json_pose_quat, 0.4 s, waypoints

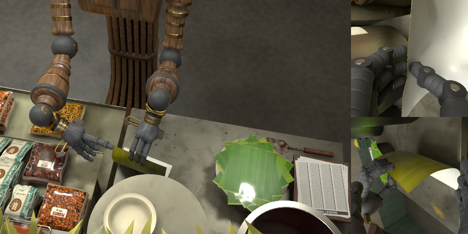R 695 58 1135, 14 83 -54, -9 -53 -84, 126, tips 0 -75 145, 23 74 147, 0 74 147, -23 74 147. L 693 196 1112, 66 -18 -73, -70 18 -69, 0, tips 0 9 144, 23 -12 147, 0 -8 146, -23 -12 147. Camera 1224 319 2410, -49 -1 -87, -15 99 7
{"right": {"position": [0.695, 0.058, 1.135], "rotation": [0.478, -0.874, 0.073, -0.042], "gripper": 0.126, "thumb": [0.000, -0.075, 0.145], "index": [0.023, 0.074, 0.147], "middle": [0.000, 0.074, 0.147], "ring": [-0.023, 0.074, 0.147]}, "left": {"position": [0.693, 0.196, 1.112], "rotation": [0.224, -0.568, 0.735, -0.293], "gripper": 0.000, "thumb": [0.000, 0.009, 0.144], "index": [0.023, -0.012, 0.147], "middle": [0.000, -0.008, 0.146], "ring": [-0.023, -0.012, 0.147]}}

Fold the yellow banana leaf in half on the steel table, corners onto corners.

{"left": {"position": [0.700, 0.194, 1.080], "rotation": [0.291, -0.544, 0.693, -0.372], "thumb": [0.000, 0.005, 0.143], "middle": [0.000, -0.005, 0.145]}}
